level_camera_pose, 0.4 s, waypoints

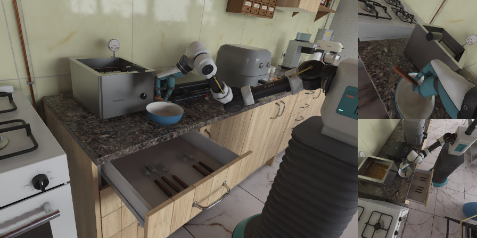R -33 308 838, -7 99 -10, -95 -3 31, 2, tips 15 35 124, 16 57 127, 7 45 64, -10 43 56, -22 41 51. Camera 577, 5 43 90, 99 -11 0
R492577459493599490405497531002t500500500i500500500m500500500r500500500l500500500

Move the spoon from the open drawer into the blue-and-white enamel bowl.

R492588459493599489405497531000t501509498i501490497l501499501
